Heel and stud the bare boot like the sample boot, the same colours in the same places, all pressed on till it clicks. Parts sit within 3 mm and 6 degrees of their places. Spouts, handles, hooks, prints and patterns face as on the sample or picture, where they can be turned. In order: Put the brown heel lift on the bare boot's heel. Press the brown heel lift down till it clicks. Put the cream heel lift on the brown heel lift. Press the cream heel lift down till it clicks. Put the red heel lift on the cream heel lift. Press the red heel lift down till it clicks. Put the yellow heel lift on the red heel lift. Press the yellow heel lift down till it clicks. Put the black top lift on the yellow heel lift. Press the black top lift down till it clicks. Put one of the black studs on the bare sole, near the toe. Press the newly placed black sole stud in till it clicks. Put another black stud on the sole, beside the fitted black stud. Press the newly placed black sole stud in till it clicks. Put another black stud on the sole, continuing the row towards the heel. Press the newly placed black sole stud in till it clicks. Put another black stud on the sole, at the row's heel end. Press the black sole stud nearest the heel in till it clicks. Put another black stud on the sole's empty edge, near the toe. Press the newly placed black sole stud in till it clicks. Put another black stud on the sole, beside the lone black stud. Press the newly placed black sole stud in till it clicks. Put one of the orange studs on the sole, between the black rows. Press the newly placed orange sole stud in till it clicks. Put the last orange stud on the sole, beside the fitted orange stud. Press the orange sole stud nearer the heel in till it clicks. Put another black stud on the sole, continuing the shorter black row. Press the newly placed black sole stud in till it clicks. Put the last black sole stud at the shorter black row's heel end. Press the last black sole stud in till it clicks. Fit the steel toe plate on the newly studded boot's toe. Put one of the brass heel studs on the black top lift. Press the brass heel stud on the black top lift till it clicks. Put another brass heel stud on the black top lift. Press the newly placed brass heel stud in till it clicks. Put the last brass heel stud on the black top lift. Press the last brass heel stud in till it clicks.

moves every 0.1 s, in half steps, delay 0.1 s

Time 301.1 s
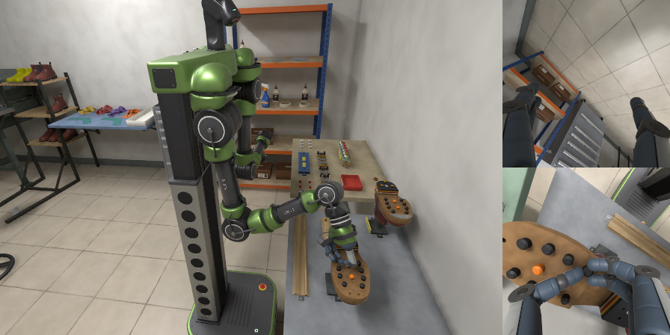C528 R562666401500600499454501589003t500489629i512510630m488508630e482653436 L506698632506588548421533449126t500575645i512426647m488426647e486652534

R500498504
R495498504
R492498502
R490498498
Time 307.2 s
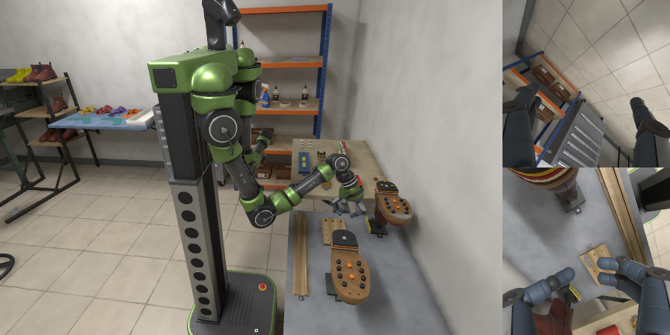C528 R591676467496600502414496551028t500477630i512522631m488522631e501649448 L506698632506588547421533449126t500575645i512426647m488426647e486652534

R528618560500470496500
R527620558500470496500
R527620556500472496500
R526618554500472496500
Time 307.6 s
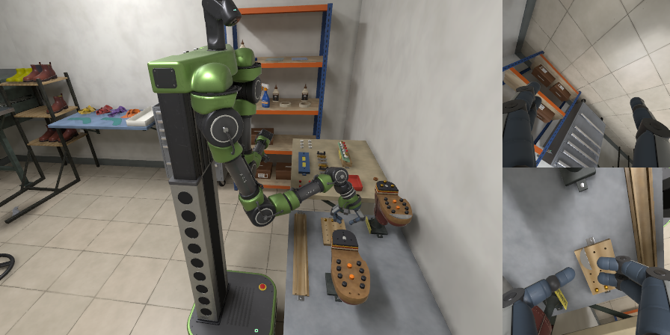C528 R596695477497600501407497536028t500477630i512522631m488522631e501648450 L506698632506588547421533449126t500575645i512426647m488426647e486652534

R524610551500474496500
R521600545500476496500
R516588534500480496500
R511574523500482496500
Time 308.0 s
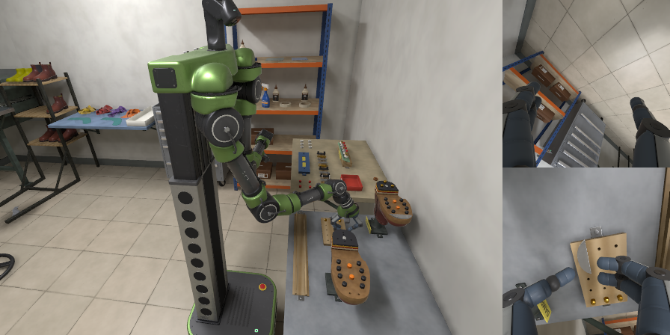C528 R600713485499600500403499522028t500477630i512522631m488522631e505646454 L506698632506588547421533449126t500575645i512426647m488426647e486652534

R507560514
R503542505501492497500
R500528500
hold
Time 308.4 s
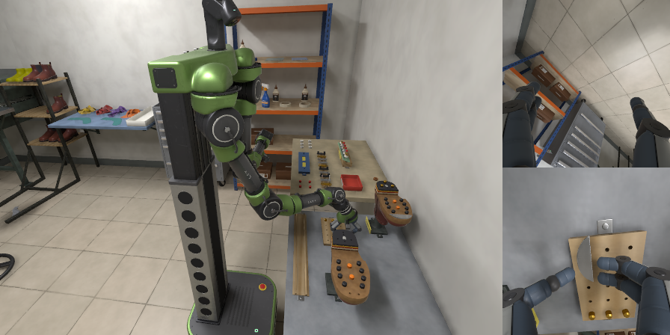C528 R601721487500600500401500517028t500477630i512522631m488522631e507645455 L506698632506588547421533449126t500575645i512426647m488426647e486652534

hold
R497500499500500500500
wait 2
R499506498
R500514500500498500500
